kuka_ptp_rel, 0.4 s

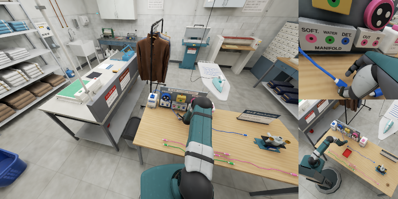R joints 24 69 94 -27 39, 640 -220 833, 35 26 -90, 59 -81 0, 17, tips 14 25 124, 16 70 125, 6 43 74. Torso joints 769. Base. Camera 23 167 1726, 72 -5 -69, -7 -100 0

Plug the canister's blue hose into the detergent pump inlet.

PTP_REL {A1 -0.60, A2 2.04, A3 -2.12, A4 -0.03, A5 -0.21}
GRIP(16.8)
